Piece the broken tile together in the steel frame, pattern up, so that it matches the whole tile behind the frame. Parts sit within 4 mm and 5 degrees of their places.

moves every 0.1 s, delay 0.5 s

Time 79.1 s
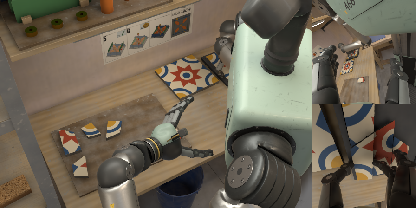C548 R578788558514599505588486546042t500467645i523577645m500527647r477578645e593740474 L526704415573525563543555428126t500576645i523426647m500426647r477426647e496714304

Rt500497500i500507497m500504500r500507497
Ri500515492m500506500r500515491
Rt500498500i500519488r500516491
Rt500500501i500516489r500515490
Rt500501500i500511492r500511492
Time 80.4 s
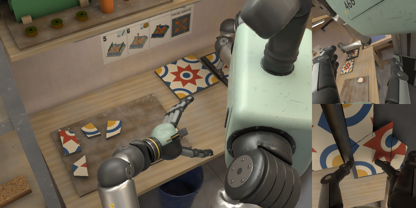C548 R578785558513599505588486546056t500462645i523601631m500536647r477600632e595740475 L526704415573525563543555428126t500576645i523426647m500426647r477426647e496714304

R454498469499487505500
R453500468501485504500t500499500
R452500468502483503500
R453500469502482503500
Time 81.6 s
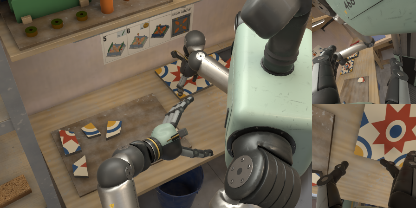C548 R526779526494600504556500583079t500451645i523601631m500547647r477600632e590742466 L526704415573525563543555428126t500576645i523426647m500426647r477426647e496714304

R453499470500482504500
R453499471500482504500
R453500471500483504500
R453502471500483504500
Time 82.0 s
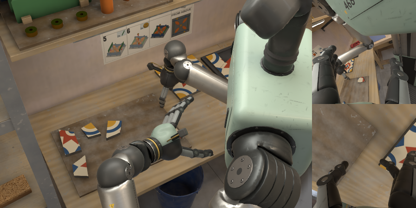C548 R505778513488599504531500595079t500451645i523601631m500547647r477600632e583744467 L526704415573525563543555428126t500576645i523426647m500426647r477426647e496714304

R455503472499484504500
R460504475499486504500
R469504481500489503500
R480503487500492502500
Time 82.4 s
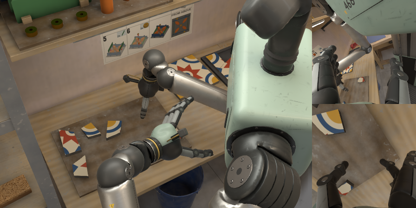C548 R482779500483598501504500600079t500451645i523601631m500547647r477600632e570745466 L526704415573525563543555428126t500576645i523426647m500426647r477426647e496714304

R490501493499494502500
R497500498
R500499500
hold
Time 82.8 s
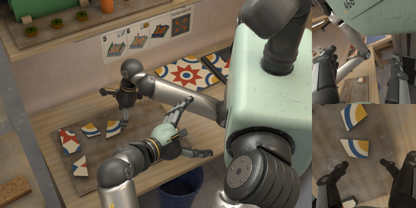C548 R463780488478597496481500598079t500451645i523601631m500547647r477600632e557745461 L526704414573525563543555428126t500576645i523426647m500426647r477426647e496714304

hold
hold
R501507500
R502515500
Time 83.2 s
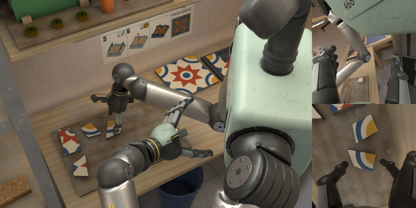C548 R459781485477597493474500597079t500451645i523601631m500547647r477600632e554744459 L526704414573525563543555428126t500576645i523426647m500426647r477426647e496714304

R502515499500499500500
R501511500
R501508500
R501504501
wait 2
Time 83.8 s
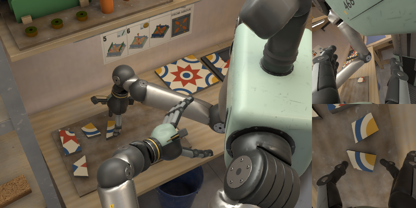C548 R459785485477597493474501597079t500451645i523601631m500547647r477600632e555744456 L526704414573525563543555428126t500576645i523426647m500426647r477426647e496714304

hold
Rt500503500i500502498m500497500r500503497
Rt500505500m500495500
hold
